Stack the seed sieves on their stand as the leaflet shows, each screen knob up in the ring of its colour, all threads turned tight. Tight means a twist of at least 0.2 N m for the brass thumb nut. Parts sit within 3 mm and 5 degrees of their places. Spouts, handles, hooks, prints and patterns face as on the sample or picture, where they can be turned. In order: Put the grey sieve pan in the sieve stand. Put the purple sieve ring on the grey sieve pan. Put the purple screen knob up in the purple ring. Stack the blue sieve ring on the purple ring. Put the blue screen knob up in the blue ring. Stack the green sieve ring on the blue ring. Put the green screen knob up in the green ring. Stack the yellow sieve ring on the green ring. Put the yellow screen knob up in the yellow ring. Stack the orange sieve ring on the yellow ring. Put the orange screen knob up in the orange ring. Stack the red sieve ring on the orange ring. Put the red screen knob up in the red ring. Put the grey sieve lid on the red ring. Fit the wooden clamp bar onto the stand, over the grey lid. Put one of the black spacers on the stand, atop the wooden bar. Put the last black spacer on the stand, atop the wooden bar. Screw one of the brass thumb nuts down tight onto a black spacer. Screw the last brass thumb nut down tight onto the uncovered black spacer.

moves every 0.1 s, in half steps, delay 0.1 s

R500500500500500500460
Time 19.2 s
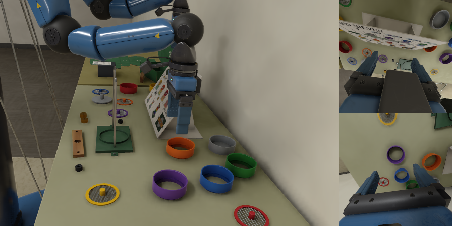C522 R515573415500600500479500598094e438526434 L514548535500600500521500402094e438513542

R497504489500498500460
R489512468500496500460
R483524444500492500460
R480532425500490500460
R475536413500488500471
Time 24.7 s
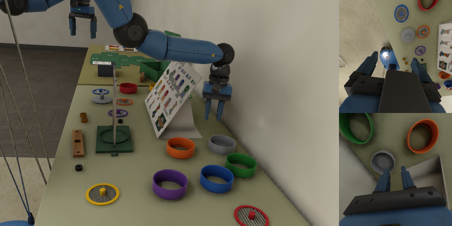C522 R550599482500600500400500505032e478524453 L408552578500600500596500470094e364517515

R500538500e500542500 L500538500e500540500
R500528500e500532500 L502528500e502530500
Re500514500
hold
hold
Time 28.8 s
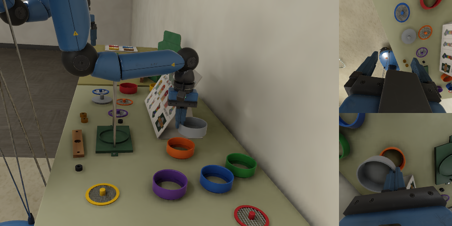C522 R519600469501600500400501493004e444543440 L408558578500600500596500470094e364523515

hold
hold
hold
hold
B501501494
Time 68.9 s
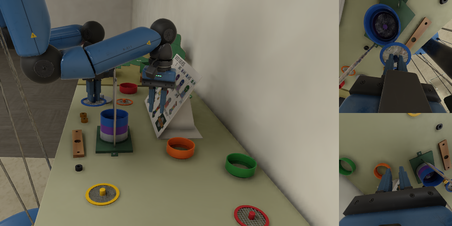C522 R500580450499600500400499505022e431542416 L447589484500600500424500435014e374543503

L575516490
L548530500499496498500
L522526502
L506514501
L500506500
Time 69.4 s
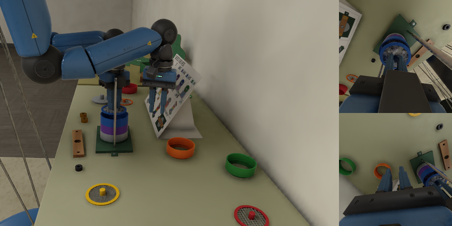C522 R500580450499600500400499505022e431542416 L462594482500600500426500433014e384541501

hold
hold
hold
hold
L500506502
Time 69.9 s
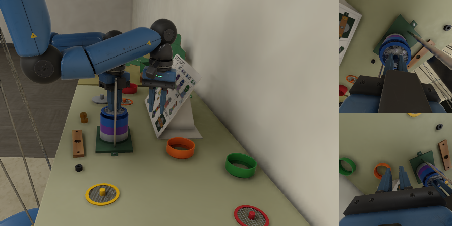C522 R500580450499600500400499505022e431542416 L462595482500600500426500433014e384541501

L500514502
L500516500
L500516500
L500516500
L500516500
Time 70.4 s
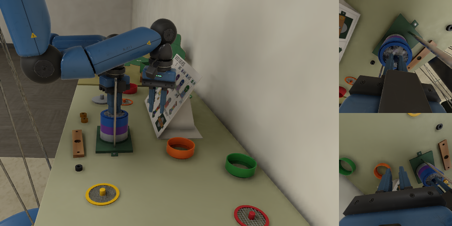C522 R500580450499600500400499505022e431542416 L462598482500600500426500433014e384541501

L500516500
L500518500
L498518500
L500516500
L500510500
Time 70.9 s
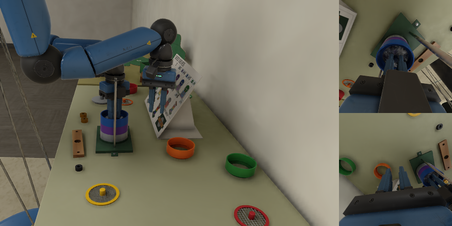C522 R500580450499600500400499505022e431542416 L462604482500600500426500433014e384541501

hold
hold
R500500500500500498500 L498502500502500500520
R504498499500500498510 L498500500
R521496499 L500486500
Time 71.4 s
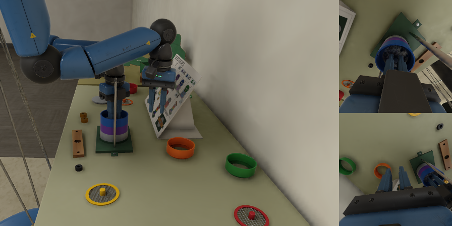C522 R501580450500600501400500505022e431542416 L462604482500600500426500433014e385541501

R544494499 L500468500
R566486498 L500458500
R581480498 L501452502
R571478497498500500500 L506438508500496500500
R550480498 L514426518500490500500
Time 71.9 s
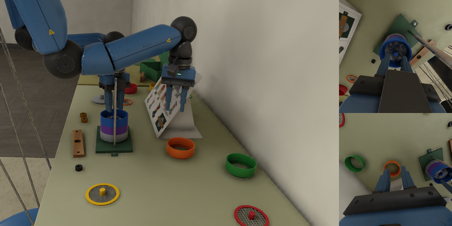C522 R518576449500600500400500505032e446537421 L463592483500600501427501432034e385541501

R525486498 L526428537500486502500
R506494500 L535436558500484502500
L540458578500484500500
L541478591500484500500
L527492598500484500500
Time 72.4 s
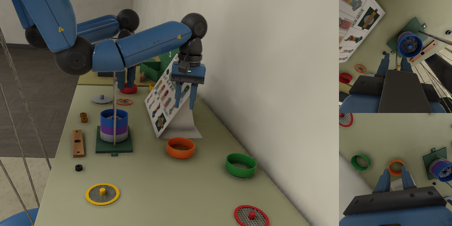C522 R521574449500600500400500505032e449536421 L472577500500600500438500422034e395539504

L513498602502482500500
L499498603502482500500
L485500601500484498500
L474502601500486498500
L469502599502484500500
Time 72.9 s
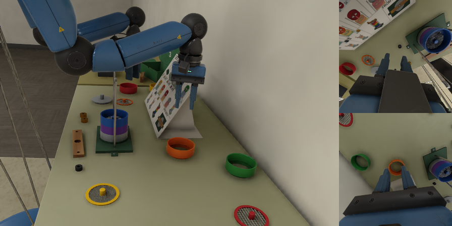C522 R521574449500600500400500505032e449536421 L471577529500600499451500413034e395539511

R500500500 L467500599502484500500
L467500599502484500500
L465498596502486500500
L463496596500486500500
L461496597500484500500
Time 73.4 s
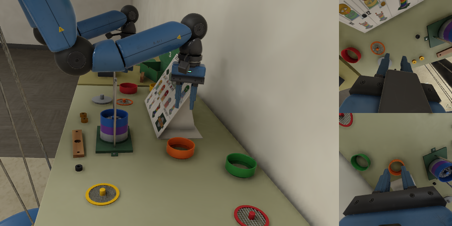C522 R521575449500600500400500505032e449536421 L461577556500600500464500407034e393538519

L459494597502484500500
L459490595502484500500
L459488595502484500500
L458488593502484500500
L456486592500484500500
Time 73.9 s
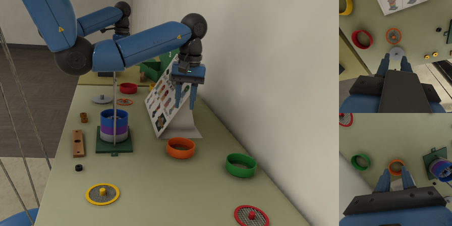C522 R521574449500600500400500505032e449536421 L449575582500600500479500402034e393536529

L454484592500484500500
L456482592502484500500
L456482592502484500500
L454482592502484500500
L454482592500484500500
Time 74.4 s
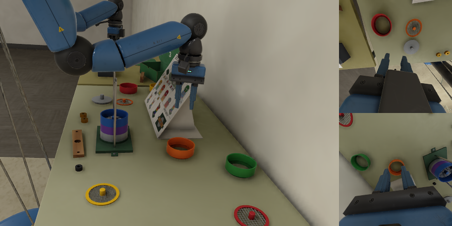C522 R521574449500600500400500505032e449536421 L437570608500600500494500400034e393531543

L454482592500482500500
L458482586502484500500
L462484577502486500500
L471488559502490500500
L479490540502492500500
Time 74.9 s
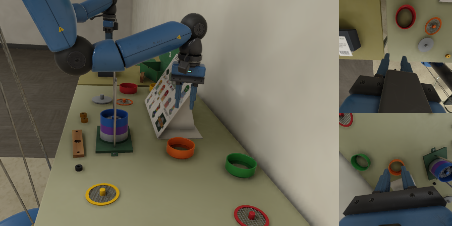C522 R521574449500600500400500505032e449536421 L426566630500600500508500400034e392522558

L489494520
hold
L500500500500500500500
hold
hold
